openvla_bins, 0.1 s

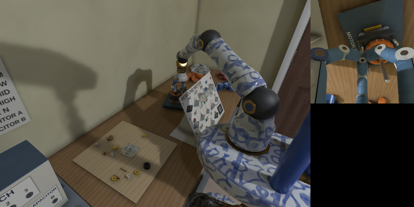R 171 -81 1196, 1 85 53, -48 -46 74, 7, tips 0 -11 132, 10 5 132, -10 6 132. Base. Camera 681, 0 -85 -53

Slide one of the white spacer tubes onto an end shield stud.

128 130 129 128 128 128 0 128 128 128 128 128 128 128 128 128 128 128 128
